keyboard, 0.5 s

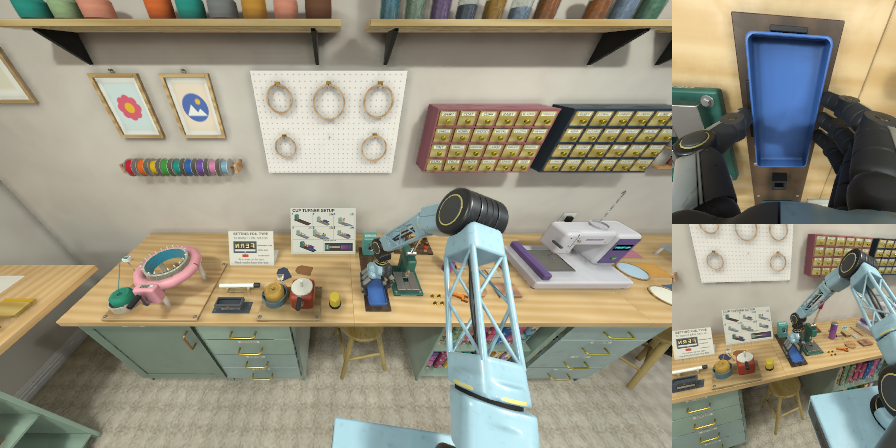R 202 926 730, -3 100 0, -100 -3 -1, 85, tips 0 -54 175, 30 54 178, 0 54 178, -30 54 178. Base. Camera 966, 0 59 81, 100 0 0

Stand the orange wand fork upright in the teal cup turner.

> d3 r26 s4 i1 e1 z24 thumb 0 -10 0 index 0 9 0 middle 0 9 0 ring 0 8 0
